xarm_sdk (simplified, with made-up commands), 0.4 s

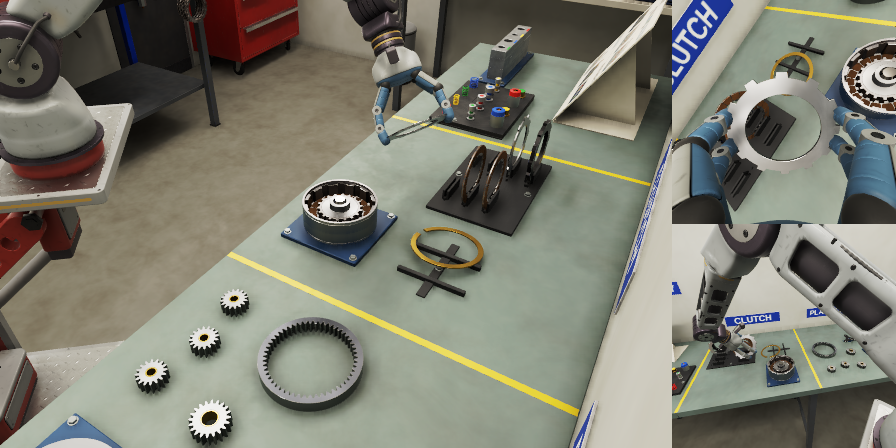R 869 -38 1039, 22 -63 -75, -94 7 -33, 108, tips 19 -62 147, 18 62 147, -18 62 147, -18 -62 147. Base. Camera 586 -927 1524, 11 78 -62, 99 -15 -1
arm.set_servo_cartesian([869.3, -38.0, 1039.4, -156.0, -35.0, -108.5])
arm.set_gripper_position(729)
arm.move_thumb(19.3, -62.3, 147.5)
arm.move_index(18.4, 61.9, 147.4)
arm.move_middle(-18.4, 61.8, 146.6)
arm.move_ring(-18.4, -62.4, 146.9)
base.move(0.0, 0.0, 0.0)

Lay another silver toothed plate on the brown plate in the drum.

arm.set_servo_cartesian([768.8, -93.3, 1013.2, -169.0, -13.3, -120.7])
arm.set_gripper_position(632)
arm.move_thumb(18.8, -51.6, 148.9)
arm.move_index(18.4, 43.5, 149.4)
arm.move_middle(-18.4, 41.2, 148.3)
arm.move_ring(-18.4, -42.2, 148.6)
base.move(-0.1, -0.2, 0.0)
